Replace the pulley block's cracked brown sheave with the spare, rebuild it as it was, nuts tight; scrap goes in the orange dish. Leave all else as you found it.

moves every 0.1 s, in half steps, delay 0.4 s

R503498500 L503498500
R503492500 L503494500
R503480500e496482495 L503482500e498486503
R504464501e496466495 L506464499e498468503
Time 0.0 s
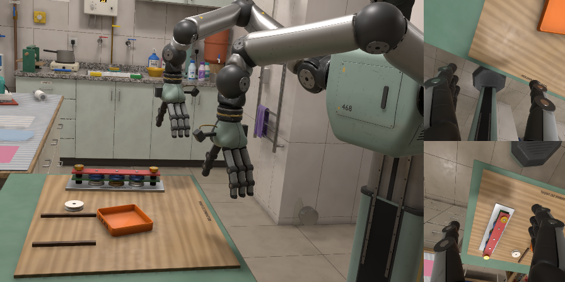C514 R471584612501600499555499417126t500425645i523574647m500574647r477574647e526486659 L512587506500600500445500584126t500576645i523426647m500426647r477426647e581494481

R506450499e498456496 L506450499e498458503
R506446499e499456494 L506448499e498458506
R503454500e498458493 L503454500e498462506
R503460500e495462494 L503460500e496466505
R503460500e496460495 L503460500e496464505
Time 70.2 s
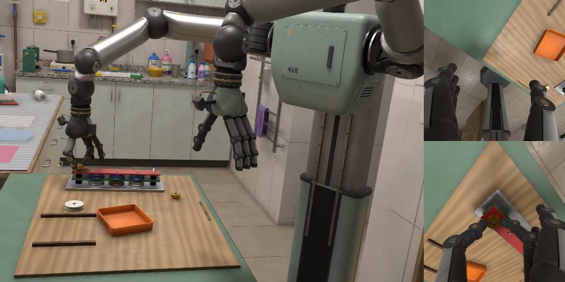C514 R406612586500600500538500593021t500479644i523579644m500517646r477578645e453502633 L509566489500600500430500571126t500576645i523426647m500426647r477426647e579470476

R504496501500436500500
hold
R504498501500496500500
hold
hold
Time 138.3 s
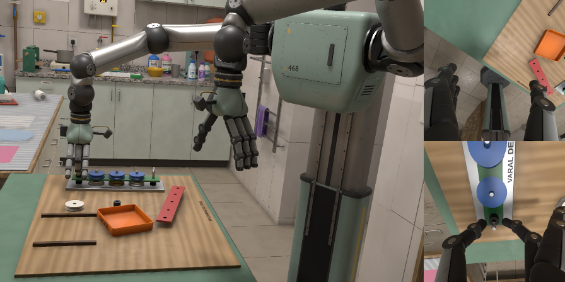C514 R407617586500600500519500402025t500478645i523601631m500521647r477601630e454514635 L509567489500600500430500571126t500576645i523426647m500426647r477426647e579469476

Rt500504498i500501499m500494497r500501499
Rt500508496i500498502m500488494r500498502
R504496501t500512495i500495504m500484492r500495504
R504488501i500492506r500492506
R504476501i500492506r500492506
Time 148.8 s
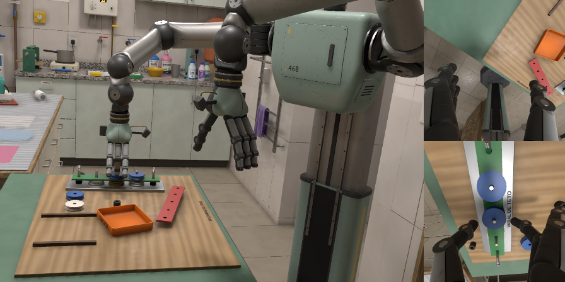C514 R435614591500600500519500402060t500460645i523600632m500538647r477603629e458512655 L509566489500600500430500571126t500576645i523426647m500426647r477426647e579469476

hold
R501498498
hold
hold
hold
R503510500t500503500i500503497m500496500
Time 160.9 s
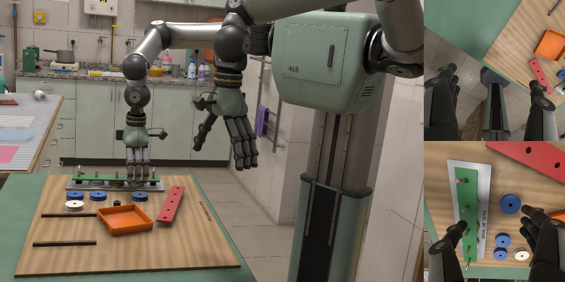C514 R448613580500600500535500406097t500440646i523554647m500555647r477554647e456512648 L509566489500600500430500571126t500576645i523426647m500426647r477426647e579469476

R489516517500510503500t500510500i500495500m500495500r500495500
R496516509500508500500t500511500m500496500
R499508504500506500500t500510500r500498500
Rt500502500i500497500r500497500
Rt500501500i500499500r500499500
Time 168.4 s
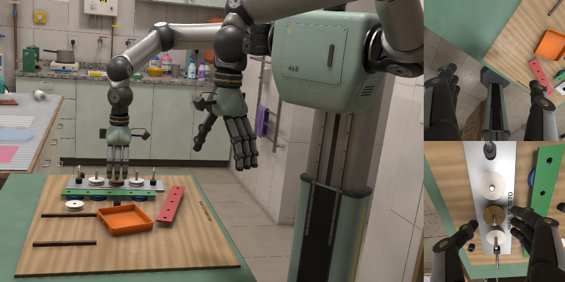C514 R434617591500600500520500402059t500461645i523538646m500537647r477537646e458513654 L509567489500600500430500571126t500576645i523426647m500426647r477426647e579469476

R504510501t500502500i500498500m500498500r500499500
R503522502t500505500i500495500m500495500r500495500
R502522504
R502510501t500505500i500495500m500495500r500495500
Rt500505500i500495500m500495500r500495500
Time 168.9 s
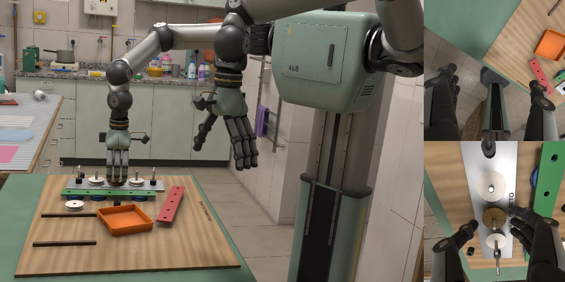C514 R434619591500600500519500402059t500461645i523538646m500537647r477537646e458513653 L509566489500600500430500571126t500576645i523426647m500426647r477426647e579469476

Rt500505500i500495500m500495500r500495500
Rt500505500i500495500m500501500r500495500
Rt500501500i500495500m500501500r500495500
Ri500495500r500496500
Rt500499500i500495500r500496500
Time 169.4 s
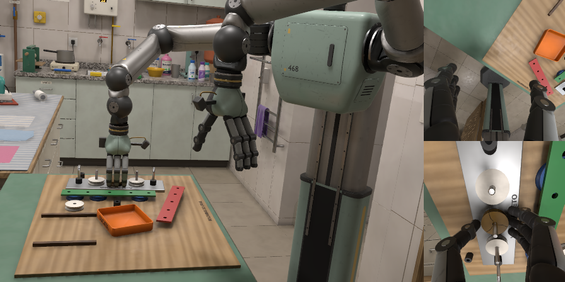C514 R435624591500600500519500402049t500466645i523532646m500533647r477532646e458515652 L509567489500600500430500571126t500576645i523426647m500426647r477426647e579469476

Ri500495500r500496500
R503498500i500495500r500496500
Ri500495500r500496500
R503496500t500501500i500499500r500501500
R503488500t500506499m500497500r500499500
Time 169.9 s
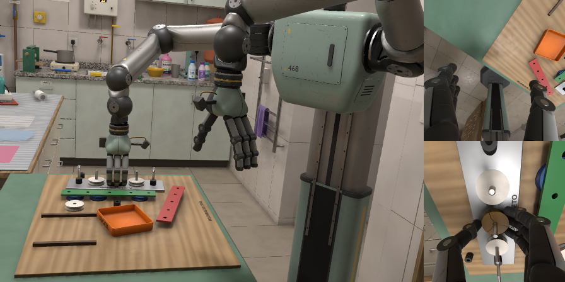C514 R435623591500600500519500402049t500467645i523525646m500534647r477526646e458515652 L509566489500600500430500571126t500576645i523426647m500426647r477426647e579469476

R503476502t500510498i500497499m500495499r500497499
R504464501t500513497i500495498m500494499r500494498
R503458500t500511497i500494498
R503456500t500511497i500493498m500493498r500493498
R505456494500498500500i500494499m500493499
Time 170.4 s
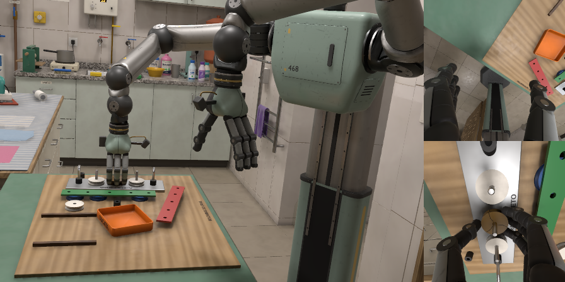C514 R435622591500600500519500402047t500468645i523522647m500533647r477524647e458515652 L509567489500600500430500571126t500576645i523426647m500426647r477426647e579469476

R512458469500496500500t500509498i500495499m500494499r500495499
R521464440500492500500t500507498i500497499m500495499
R529476409500488500500e478494423
R534490390500484500500r500496499e477498399
R535496386502484501500e483500394
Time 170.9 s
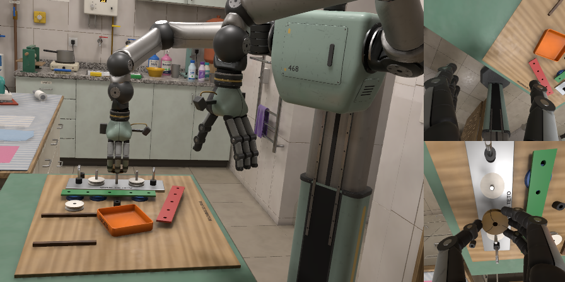C514 R435611590500600500520500402045t500470645i523521646m500532646r477523646e458511655 L509566489500600500430500571126t500576645i523426647m500426647r477426647e579469476

R536498384500484500500e489490386
R535496388500484500500e498484385
R535494386499482502500e504488380
R535498388499484502500e513486381
R533500387499484502500e523490381
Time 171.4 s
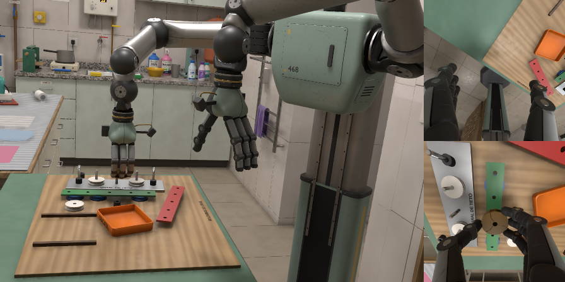C514 R443608564500600500532500405045t500469645i523521646m500532646r477522646e454510635 L509567489500600500430500571126t500576645i523426647m500426647r477426647e579470476

R530512395499484502500
R528526411500484500500
R519536442500486500500
R511540473499488502500t500508499
R504524495t500509498i500496499r500496499
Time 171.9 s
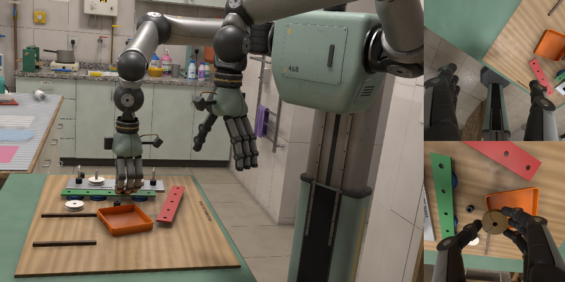C514 R452608533500600500546500411045t500469644i523521646m500532646r477522646e456506604 L509567489500600500430500571126t500576645i523426647m500426647r477426647e579469476

Rt500508499 L502498504
R500498503i500497499
hold
R500498503
R498498509500502500500
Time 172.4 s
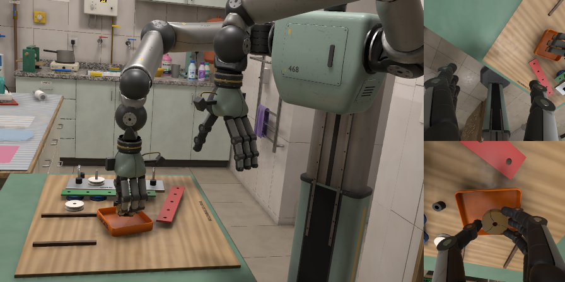C514 R455617522500600500555500416045t500469645i523521646m500532646r477522646e461512589 L509567489500600500430500571126t500576645i523426647m500426647r477426647e579469476

R495500516
R497510513500502500500
R501522506
R502530501
R502530501
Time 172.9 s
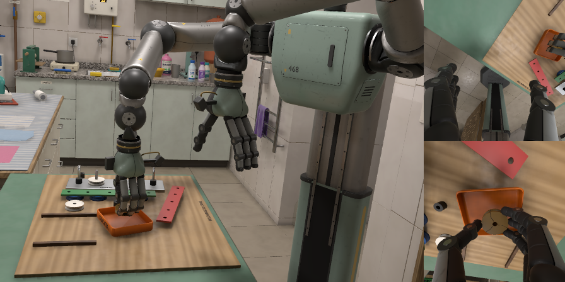C514 R455617523500600500554500416045t500469645i523521646m500532646r477522646e461512590 L509567489500600500430500571126t500576645i523426647m500426647r477426647e579469476

R504520501
R503510502
R503504502
hold
hold
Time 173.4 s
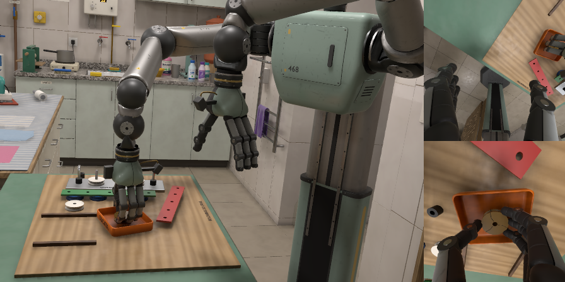C514 R454624524500600500553500415045t500469645i523521646m500532646r477522646e461515590 L509567489500600500430500571126t500576645i523426647m500426647r477426647e579469476

hold
R502496501t500504499i500498500m500498500r500498500
Rt500499500i500499500m500499500r500499500
R502496501i500501500m500501500r500501500
Rt500499500
R503496500i500502500m500502500r500502500
R503494500t500499500i500502500
R503488502t500495500i500506500m500505500r500506500
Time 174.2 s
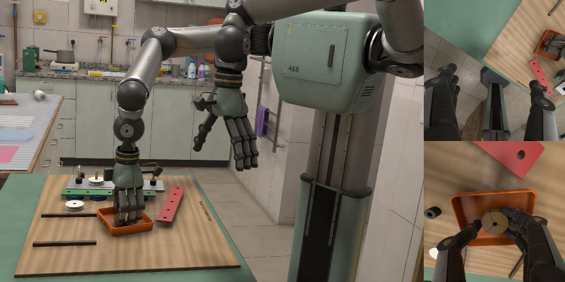C514 R454625524500600500553500415047t500468645i523521646m500532647r477523646e461516590 L509567489500600500430500571126t500576645i523426647m500426647r477426647e579469476

R503482502t500492500i500513500m500508500r500513500
R503476502i500514500
R499472504t500496500m500504500r500509500
R477472513500504500500m500501500
R453474525500510500500m500499500
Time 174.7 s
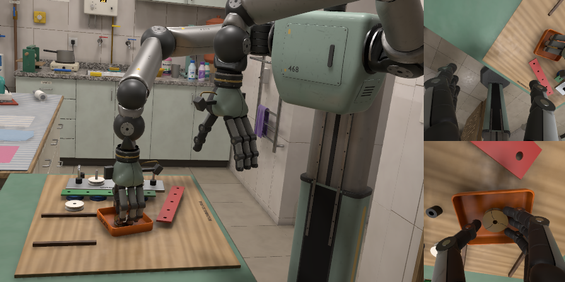C514 R454623524500600500553500415052t500465645i523525646m500536647r477527646e461516590 L509567489500600500430500571126t500576645i523426647m500426647r477426647e579469476

R430484539500516500500m500498500e491488518
R416492547500518500500m500497500
R410494549500520500500
R410498549500520500500
R419504544499520502500
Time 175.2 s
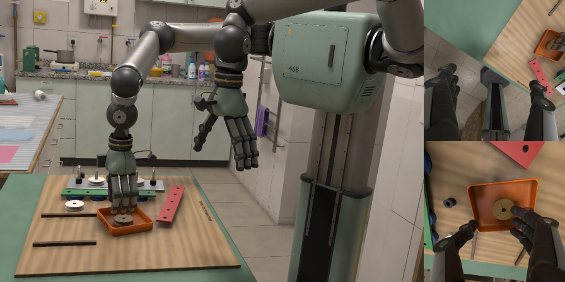C514 R447617528500600500549500413062t500461645i523537646m500541647r477537646e459512593 L509567489500600500430500571126t500576645i523426647m500426647r477426647e579469476

R431508538499520502500
R451514528502516501500
R472520517502512501500
R491514506
R499502502499502502500
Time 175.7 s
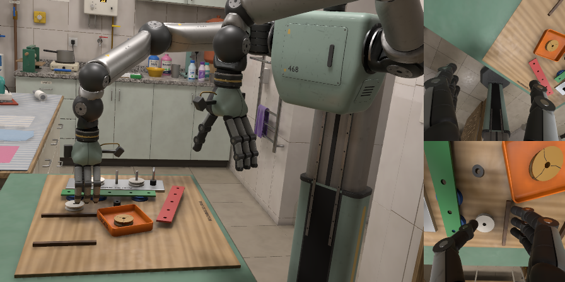C514 R423617540500600500532500405060t500461645i523537646m500538647r477538646e458512599 L509567489500600500430500571126t500576645i523426647m500426647r477426647e579469476

hold
hold
R506498502
hold
R504500501
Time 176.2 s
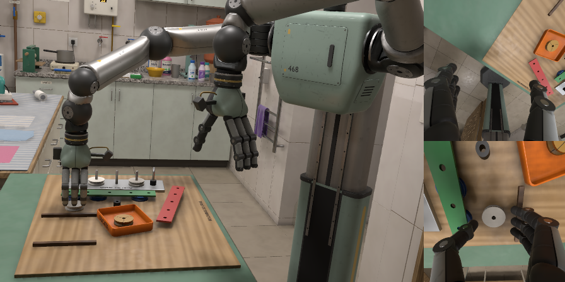C514 R417621542500600500525500403060t500461645i523537646m500538647r477538646e459516596 L509567489500600500430500571126t500576645i523426647m500426647r477426647e579469476

R503506502
R505506504
hold
hold
hold
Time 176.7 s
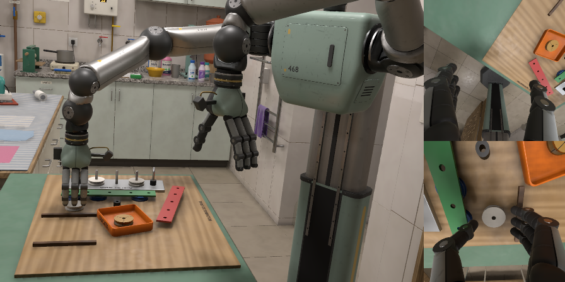C514 R417621542500600500525500403060t500461645i523537646m500538647r477538646e459516597 L509567489500600500430500571126t500576645i523426647m500426647r477426647e579469476

hold
R503512500t500504500i500497500m500497500r500497500
R503524500t500505500i500495500m500495500r500495500
R504522501t500505500m500495500
R504510501t500505500i500495500m500495500r500495500
Rt500505500i500495500m500495500r500495500
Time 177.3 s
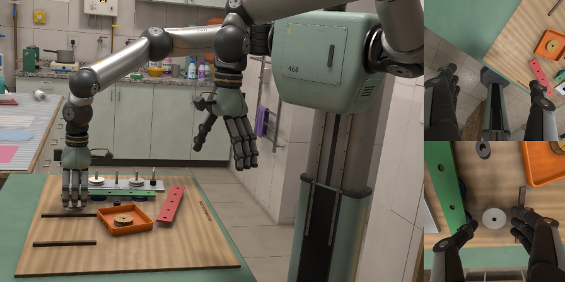C514 R417623543500600500525500403060t500461645i523537646m500538647r477538646e459517597 L509567489500600500430500571126t500576645i523426647m500426647r477426647e579469476

Rt500505500i500495500m500495500r500495500
Rt500501500i500495500m500499500r500495500
Ri500495500r500495500
Ri500495500r500495500
Ri500495500r500495500
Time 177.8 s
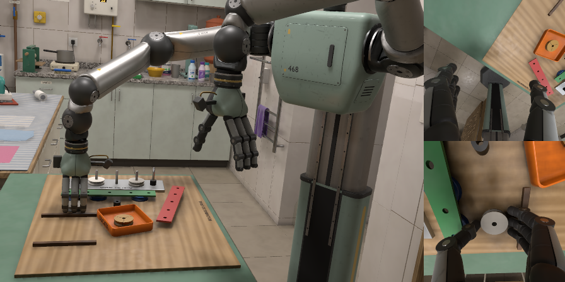C514 R417627543500600500525500403048t500466645i523531646m500532647r477531647e460520595 L509567489500600500430500571126t500576645i523426647m500426647r477426647e579469476

Ri500495500r500495500
Ri500495500r500495500
Ri500495500r500495500
Ri500495500r500500499
R503494502t500505499i500499500m500498500r500499500
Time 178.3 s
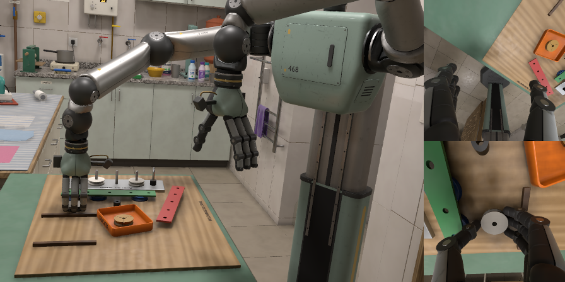C514 R417627543500600500525500403048t500466645i523524646m500532647r477524647e460520595 L509567489500600500430500571126t500576645i523426647m500426647r477426647e579469476

R505486504t500510498i500499499m500496499r500497499
R508458509500502500500t500514497i500497499m500494499r500494499
R513434520t500510498m500495499r500495499
R524430548500502500500t500510498i500495499m500493499r500494499e472448569
R536440578501504498500i500495498r500493498
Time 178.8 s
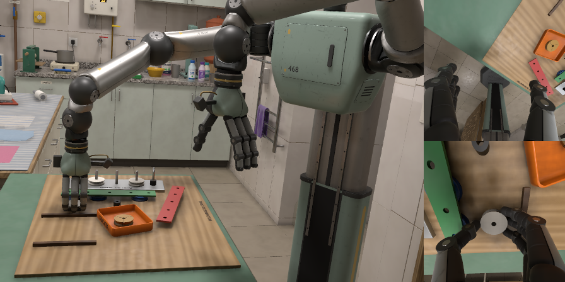C514 R417626543500600500525500403047t500466645i523520647m500531647r477522647e460520595 L509567489500600500430500571126t500576645i523426647m500426647r477426647e579469476

R540462599t500511498
R544484604498502499500
R546494608501502498500
R545494605501504498500
R541494597
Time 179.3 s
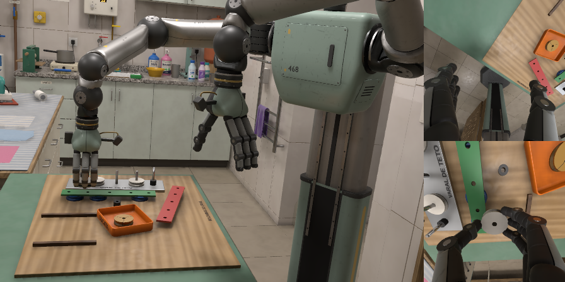C514 R421611555499600500523500403045t500468645i523520646m500531647r477522647e454509612 L509567489500600500430500571126t500576645i523426647m500426647r477426647e579469476

R539498588500502500500e517496583
R530508566500502500500e513496555
R520514543500502497500e508506532
R509510522501502498500e504508511
Re502504501
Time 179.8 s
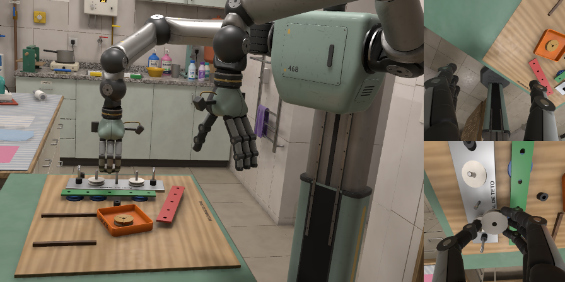C514 R432609583499600500520500402045t500468645i523520646m500531647r477521647e455507645 L509567489500600500430500571126t500576645i523426647m500426647r477426647e579469476

hold
hold
R504496501
R504498501
hold
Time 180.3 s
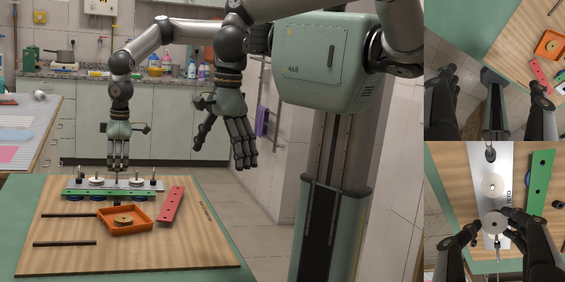C514 R434612591500600500519500402045t500468645i523520646m500531647r477521647e458507654 L509567489500600500430500571126t500576645i523426647m500426647r477426647e579470476

R501502498
R501504498
R503506500
R503506500
R503508500
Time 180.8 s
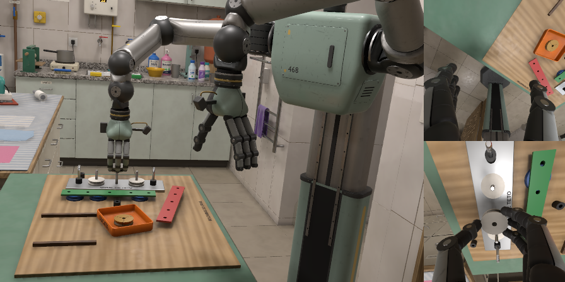C514 R435612591500600500519500402045t500468645i523520646m500531647r477521647e458508654 L509566489500600500430500571126t500576645i523426647m500426647r477426647e579470476

R503508500
R502506501
R503506502
R504508501
R503508500
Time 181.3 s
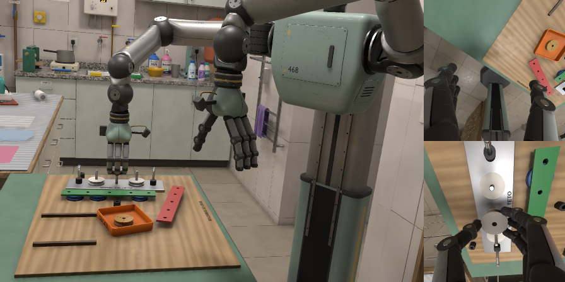C514 R435614591500600500519500402045t500468645i523520646m500531647r477521647e457508653 L509567489500600500430500571126t500576645i523426647m500426647r477426647e579470476

R503508500
R504508501
R504508501
R503506500
R503506500
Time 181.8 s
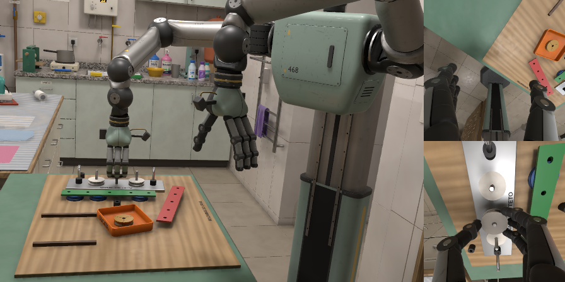C514 R434617591500600500519500402045t500468645i523520646m500531647r477521647e457509653 L509567489500600500430500571126t500576645i523426647m500426647r477426647e579470476

R503508500
R502508501
R502508501
R504508501
R504508501
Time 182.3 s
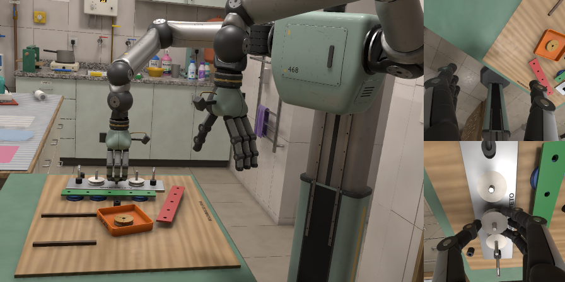C514 R435620591500600500519500402045t500468645i523520646m500531647r477521647e457510652 L509567489500600500430500571126t500576645i523426647m500426647r477426647e579470476

R503506500
R503506500
hold
hold
hold
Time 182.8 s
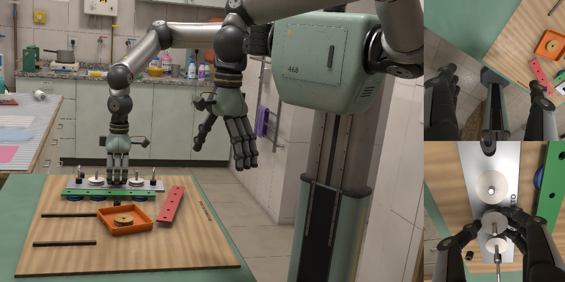C514 R435623591500600500519500402045t500468645i523520646m500531647r477522647e457512651 L509567489500600500430500571126t500576645i523426647m500426647r477426647e579470476

Rt500506499i500498500m500496499r500497499
Rt500499500i500499500m500499500r500499500
R503496500i500501500m500501500r500501500
Rm500501500
R503496502t500499500i500502500m500502500r500501500
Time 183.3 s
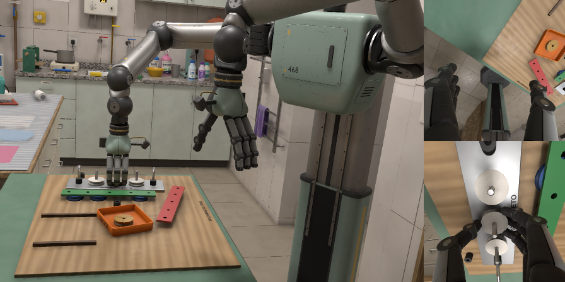C514 R435623591500600500519500402045t500468645i523520646m500531647r477521647e457512651 L509567489500600500430500571126t500576645i523426647m500426647r477426647e579470476

R503494502r500502500
R503486500t500495500i500506500m500505500r500506500
R503478500t500493500i500514500m500507500r500513500
R504468501t500495500i500514500m500505500r500513500
R504462501t500498500i500510500m500502500r500508500e500480503
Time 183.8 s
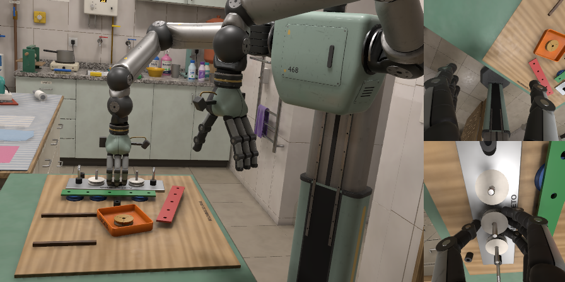C514 R435623591500600500519500402049t500466645i523522646m500533647r477523647e457512651 L509567489500600500430500571126t500576645i523426647m500426647r477426647e579470476

R503460500t500501500i500504500m500499500
R504462495m500498500
R509470472
R514478445m500498500
R520490422500498500500
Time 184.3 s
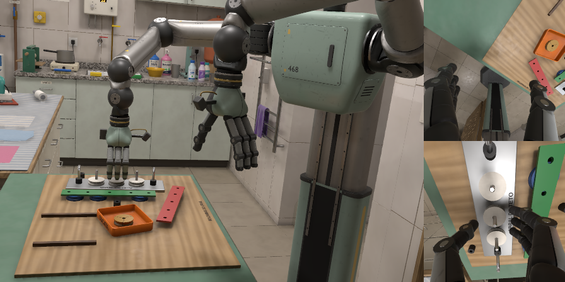C514 R435616591500600500519500402060t500461645i523536646m500538647r477536647e457509653 L509566489500600500430500571126t500576645i523426647m500426647r477426647e579469476

R521500410
R519520419
R516536437
R510542467499498502500
R505536486499498502500
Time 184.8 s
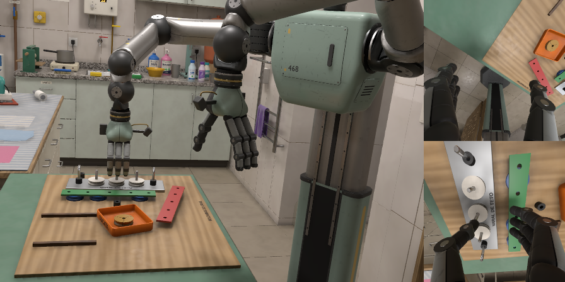C514 R438611578500600500520500402057t500462645i523536646m500536647r477536647e455507646 L509567489500600500430500571126t500576645i523426647m500426647r477426647e578469476

R503520500
hold
hold
hold
R503510500t500502500i500498500m500498500r500498500e500500490
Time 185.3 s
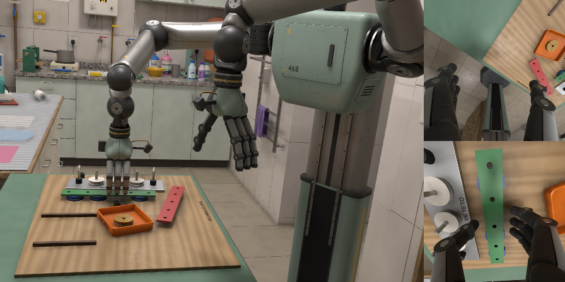C514 R440620566500600500520500402056t500462645i523536647m500536647r477536647e453512631 L509567489500600500430500571126t500576645i523426647m500426647r477426647e578469476

R500522500t500505500i500495500m500495500r500495500
R500520500t500505500m500495500
R502510501t500505500i500495500m500495500r500494500
Rt500506500i500495500m500495500r500494500
Rt500506500i500495500m500494500r500494500
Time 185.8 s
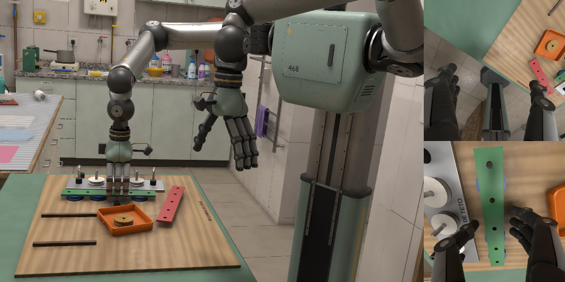C514 R440622567500600500520500402055t500462645i523535647m500535647r477535647e453512631 L509567489500600500430500571126t500576645i523426647m500426647r477426647e579469476

Rt500506500i500495500m500494500r500494500
Rt500506500i500495500m500494500r500494500
Rt500501500i500495500m500494500r500494500
Rt500502499i500499500m500499499r500498499
R504494501t500507498i500499500m500498499r500497499
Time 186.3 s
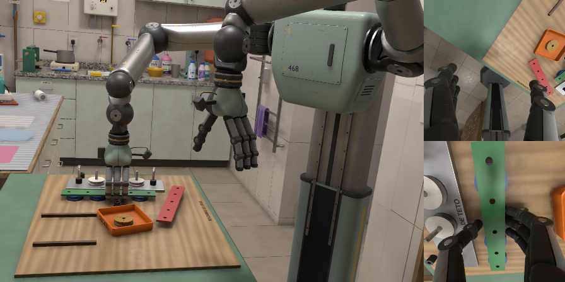C514 R440625567500600500520500402040t500470645i523528647m500528647r477527647e453514630 L509567489500600500430500571126t500576645i523426647m500426647r477426647e578469476

R503486502t500512496i500497499m500497498r500496498
R504460508t500514496i500495498m500495498r500495498
R507436520500502500500r500494498
R510430543m500494499r500493498
R511442564
R510466563t500511497
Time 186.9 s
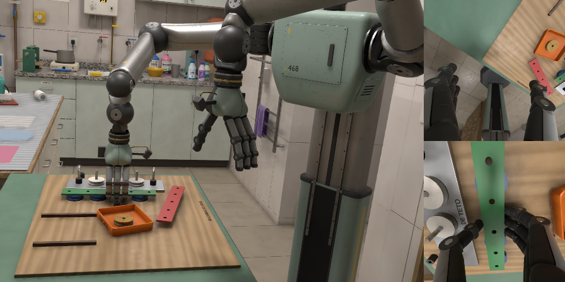C514 R440624567500600500520500402036t500471645i523526647m500525647r477525647e453513630 L509567489500600500430500571126t500576645i523426647m500426647r477426647e578469476

R509486547
R505496524
hold
R504498498
hold
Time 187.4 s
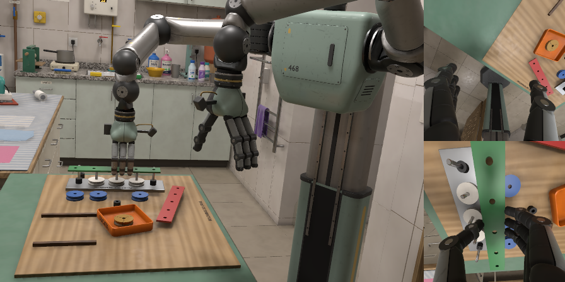C514 R441609579499600500519500402035t500472645i523526646m500525647r477525647e455507646 L509566489500600500430500571126t500576645i523426647m500426647r477426647e578469476

R504498505
R498498526
R495500546
R494500548
R495498536
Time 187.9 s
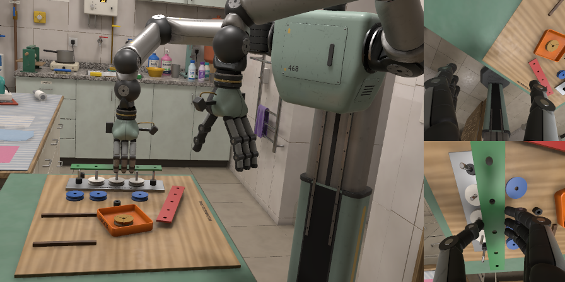C514 R441609582500600500520500402035t500472645i523526646m500525647r477525647e456507648 L509567489500600500430500571126t500576645i523426647m500426647r477426647e578469476

R499498517
hold
hold
hold
hold
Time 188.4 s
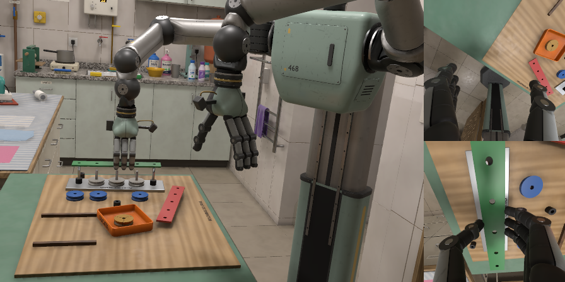C514 R439609591500600500519500402035t500472645i523526646m500525647r477525647e458507656 L509566490500600500430500571126t500576645i523426647m500426647r477426647e578469476

hold
R502498501
R503502500
R503506500
R503508500
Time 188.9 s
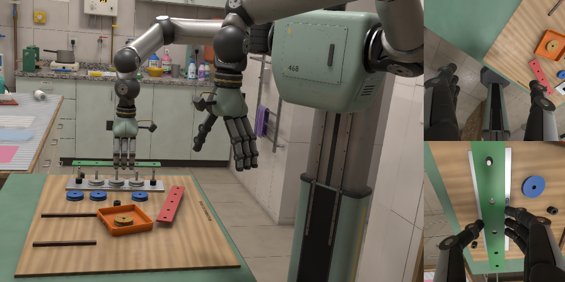C514 R439609592500600500519500402035t500472645i523526646m500525647r477525647e459507657 L509567489500600500430500571126t500576645i523426647m500426647r477426647e579469476

R503508500
R503508500
R503508500
R503508500e496500489
R504508501e494494488
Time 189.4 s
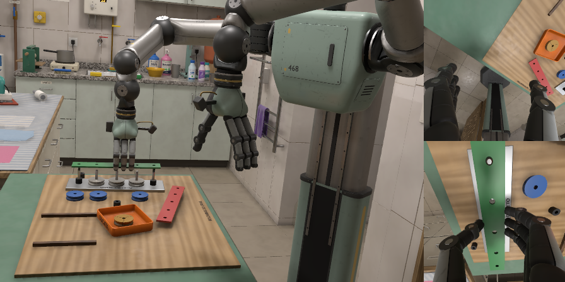C514 R439611592500600500519500402035t500472645i523526646m500525647r477525647e459508656 L509567489500600500430500571126t500576645i523426647m500426647r477426647e578469476

R503506500e496500489
R503506500
R503508502
R502510501
R503508500
